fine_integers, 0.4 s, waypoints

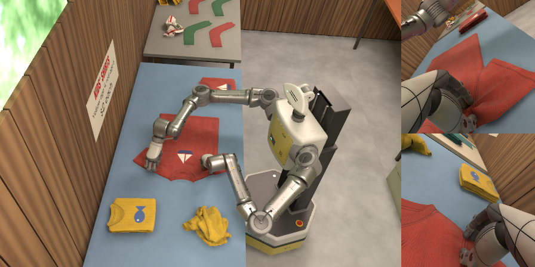R 776 -95 16, 0 0 -100, 65 76 0, 23, tips 16 36 131, 24 74 134, 7 78 134, -11 77 131. L 508 2 16, 0 -1 -100, 0 100 -1, 22, tips 17 -37 131, 24 -73 134, 7 -76 134, -11 -76 131. Base. Camera 946 1076 1590, -22 -63 -74, -96 29 4
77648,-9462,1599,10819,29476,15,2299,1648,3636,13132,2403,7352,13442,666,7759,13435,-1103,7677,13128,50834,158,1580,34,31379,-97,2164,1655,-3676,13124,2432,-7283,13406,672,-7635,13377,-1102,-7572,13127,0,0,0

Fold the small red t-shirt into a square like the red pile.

77671,-9524,1255,10836,29493,-20,0,1733,4901,12888,2386,6227,13275,646,6706,13331,-1101,6829,13128,50866,279,1227,41,31382,6,0,1665,-4798,12851,2349,-6083,13188,627,-6673,13272,-1100,-6768,13125,1,1,0
